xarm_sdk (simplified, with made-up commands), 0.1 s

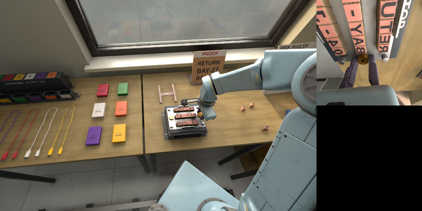R 388 278 84, 1 0 -100, 62 79 1, 26. Base. Camera -4 229 628, 45 35 -82, 62 -78 0
arm.set_servo_cartesian([388.1, 277.8, 84.0, 179.5, 0.2, 141.8])
arm.set_gripper_position(310)
base.move(0.0, 0.0, 0.0)

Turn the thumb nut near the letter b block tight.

arm.set_servo_cartesian([383.0, 282.6, 84.0, 179.5, 0.2, 168.3])
base.move(-0.1, 0.1, 0.0)
